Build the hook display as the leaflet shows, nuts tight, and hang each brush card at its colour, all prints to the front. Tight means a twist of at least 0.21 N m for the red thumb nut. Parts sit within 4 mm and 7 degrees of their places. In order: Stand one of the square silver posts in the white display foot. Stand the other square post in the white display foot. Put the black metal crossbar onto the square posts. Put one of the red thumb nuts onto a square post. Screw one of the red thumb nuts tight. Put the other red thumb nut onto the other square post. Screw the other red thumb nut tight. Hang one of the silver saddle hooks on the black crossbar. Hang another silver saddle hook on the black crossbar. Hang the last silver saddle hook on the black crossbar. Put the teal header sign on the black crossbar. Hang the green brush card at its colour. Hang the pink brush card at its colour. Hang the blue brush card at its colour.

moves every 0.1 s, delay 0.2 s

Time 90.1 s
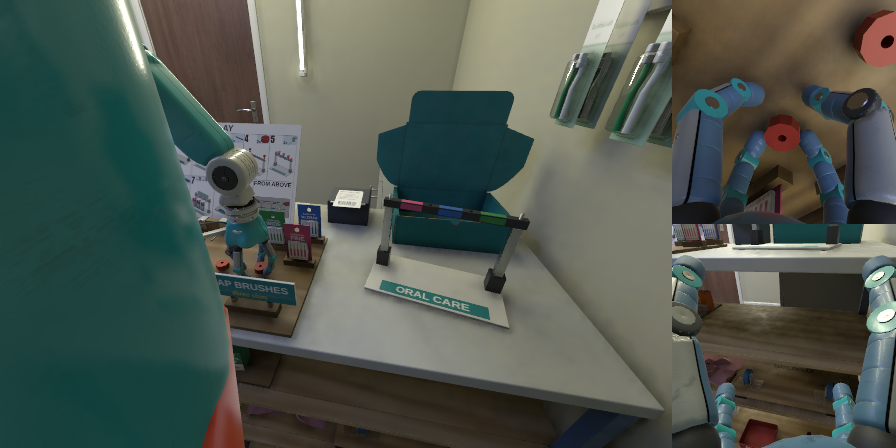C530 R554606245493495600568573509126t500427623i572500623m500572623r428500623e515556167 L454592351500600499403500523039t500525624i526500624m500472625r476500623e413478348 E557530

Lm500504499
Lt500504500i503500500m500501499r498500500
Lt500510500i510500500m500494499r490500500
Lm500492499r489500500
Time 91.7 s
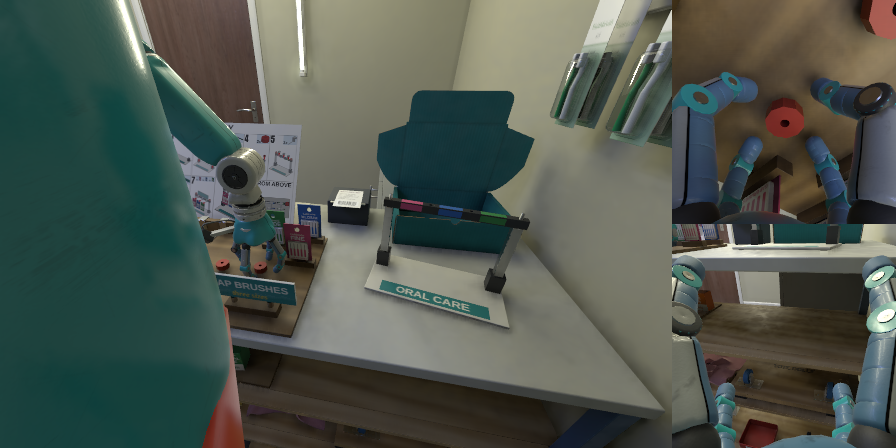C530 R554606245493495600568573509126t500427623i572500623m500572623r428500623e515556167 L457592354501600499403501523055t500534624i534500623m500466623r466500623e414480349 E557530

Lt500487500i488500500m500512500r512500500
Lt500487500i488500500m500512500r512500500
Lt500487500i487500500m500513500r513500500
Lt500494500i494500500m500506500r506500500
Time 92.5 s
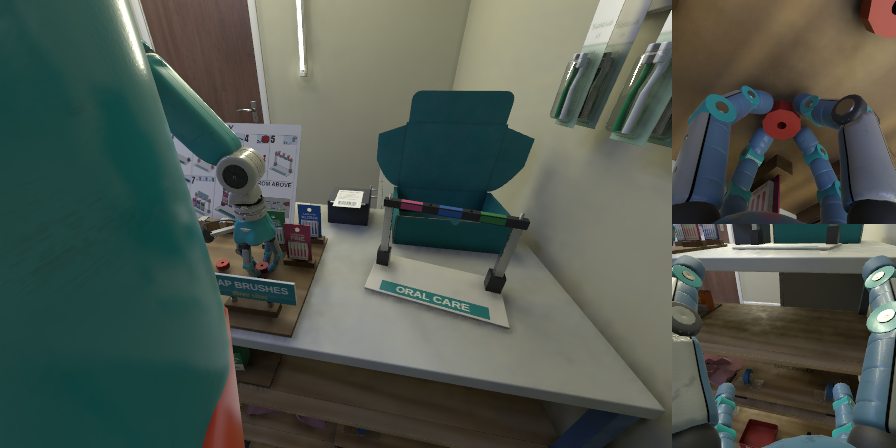C530 R554606245493495600568573509126t500427623i572500623m500572623r428500623e515556167 L458592354501600499403501523025t500518624i520500624m500480624r481500624e414480349 E557530

L500495500t500489494i485500492m500516492r513500493
L500489499500499500500t500487493i481500490m500519490r517500491
L502479496500494500500t500485492i479500488m500522488r520500489
L507470491500487499500i478500487m500523487r521500488
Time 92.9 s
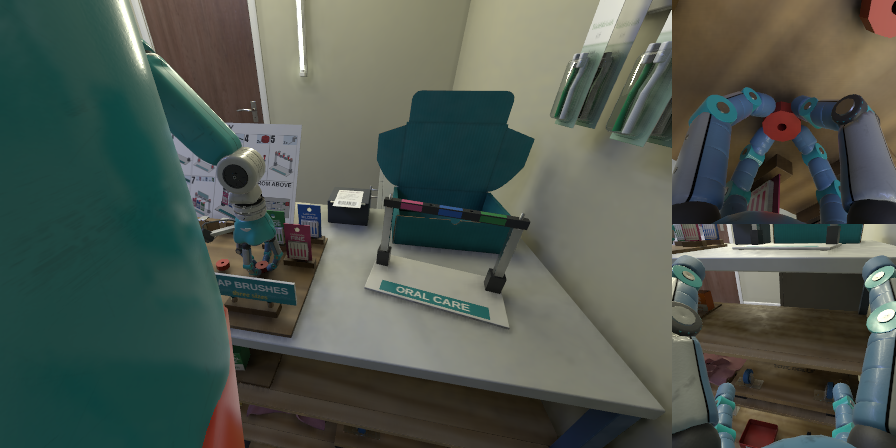C530 R554606245493495600568573509126t500427623i572500623m500572623r428500623e515556167 L458591354501600499403501523022t500516622i518500622m500481622r483500622e414478349 E557530

L515462487499477498500
L524458483498470498500
L534460482498469498500t500483490i477500486m500524486r522500487
L542463484498469498500t500481489i474500484m500527484r525500485
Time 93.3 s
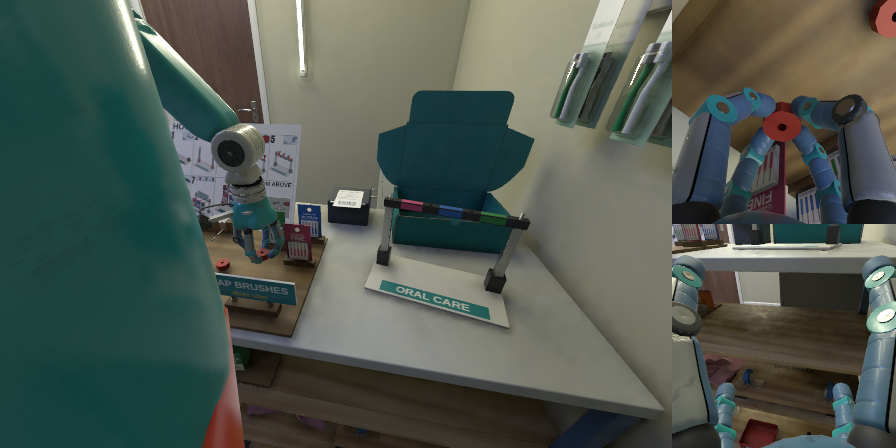C530 R554606245493495600568573509126t500427623i572500623m500572623r428500623e515556167 L462577350502600499400502497021t500516622i518500622m500481622r483500622e413468347 E557530

L547467487498471499500t500479487i471500481m500530481r528500482
L550471489498475500500t500478486i469500479m500532479r529500480
L554475490499478499500m500531479
L555477492499480499500t500483491i476500486m500524486r522500487e534531514
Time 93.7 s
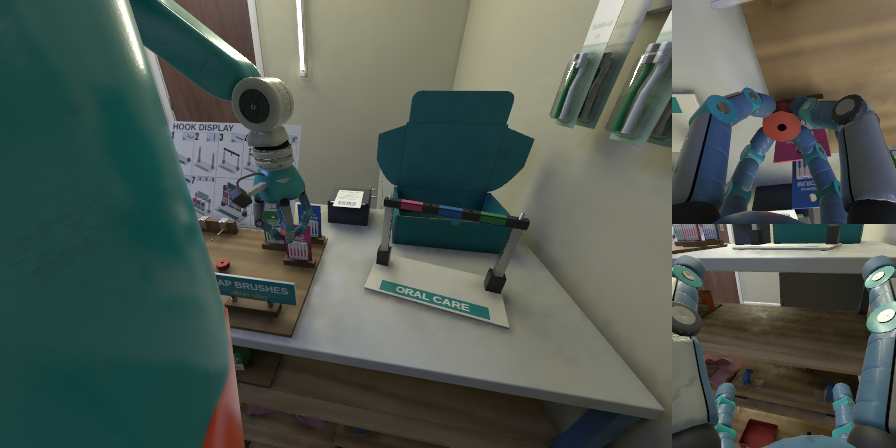C530 R554606245493495600568573509126t500427623i572500623m500572623r428500623e515556167 L481562343504600498411503455021t500516622i517500622m500482622r483500622e419471351 E557530

L557479494499481500500t500485492i478500488m500523488r520500489e541530514
L557481495499483500500e549528511
L557484496499485500500m500523487e551524508
L557485497499486500500
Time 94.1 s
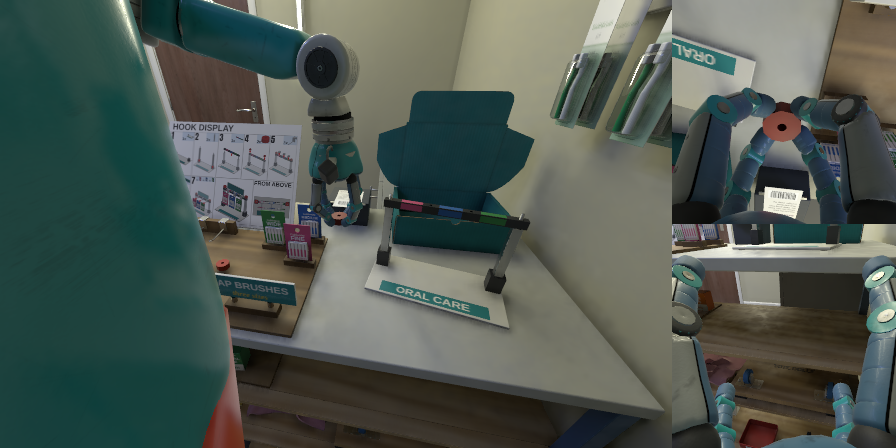C530 R554607245493495600568573509126t500427623i572500623m500572623r428500623e515556167 L505552340505600499428503431021t500516622i518500622m500481622r483500622e436484356 E557530

L558486497499487500500
L558488498499488500500
L558491499500489501500
L559492499500489501500t500485492i479500488m500522488r519500489
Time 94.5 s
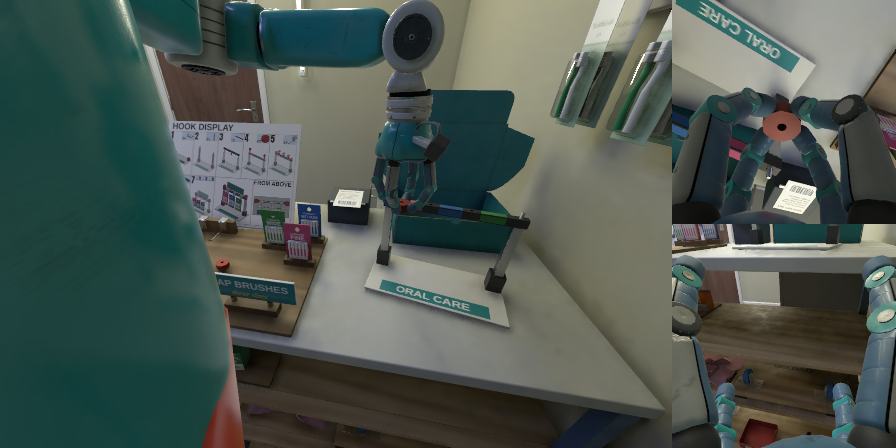C530 R554606245493495600568573509126t500427623i572500623m500572623r428500623e515556167 L527547339505600498442501418021t500516622i518500622m500481622r483500622e454490357 E557530

L558493500500490501500t500484491i477500487m500524486r521500488
L558496501500491501500t500482490i475500485m500526484r524500486
L555499502501492501500t500480488i472500482m500529481r526500483
L551500503501493501500t500479487i471500480m500530480r527500482
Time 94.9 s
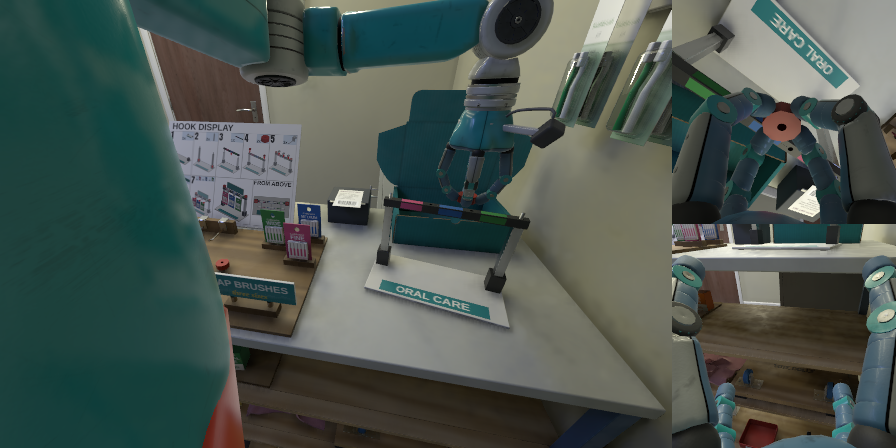C530 R553606245493495600568573509126t500427623i572500623m500572623r428500623e515556167 L553544339503600498456500410021t500516622i518500622m500481622r483500622e480493351 E557530

L538501503501495500500
L523501502
L510500502501499499500t500482489i474500484m500527483r524500485
Lt500485492i479500488m500522487r520500489
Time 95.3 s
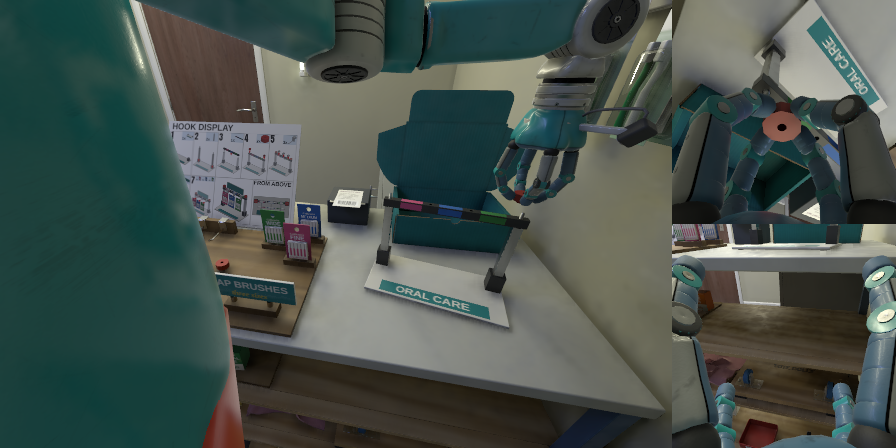C530 R553606245493495600568573509126t500427623i572500623m500572623r428500623e514556167 L575544340501600499466499406021t500516622i517500622m500482622r483500622e502491339 E557530

L500499499500500500500m500523487
Li478500488
hold
hold
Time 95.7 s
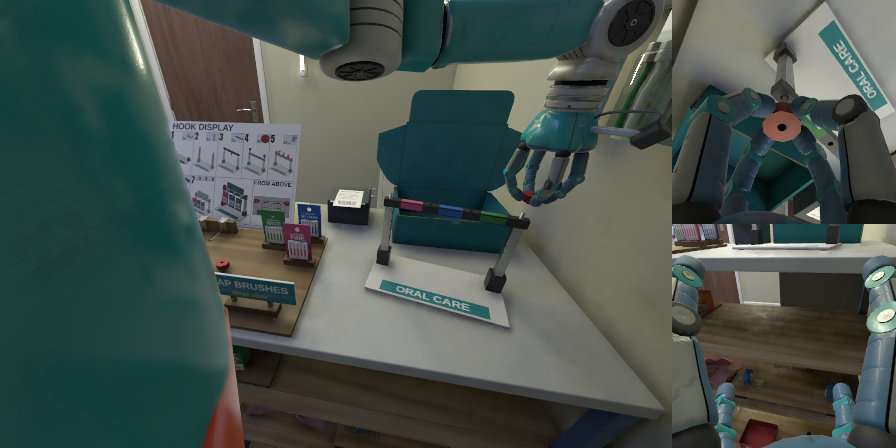C530 R553606245493495600568573509126t500427623i572500623m500572623r428500623e515556167 L578545341501600499467500406021t500516622i517500622m500481622r483500622e505491337 E557530

L499502501
L498505501501500501500
L498507500
L498507500
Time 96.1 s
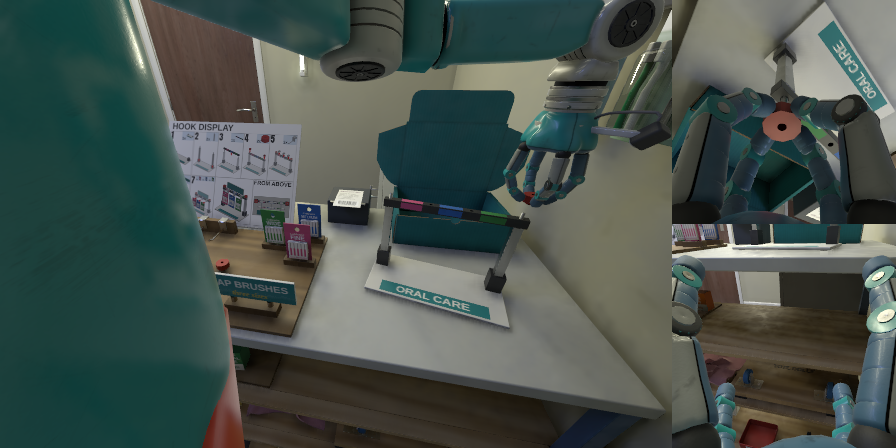C530 R553606245493495600568573509126t500427623i572500623m500572623r428500623e515556167 L578546341501600500467500406021t500516622i518500622m500481622r483500622e505491336 E557530

L499506500
L499504500i479500488m500522488r519500490
L499504499
L499504499
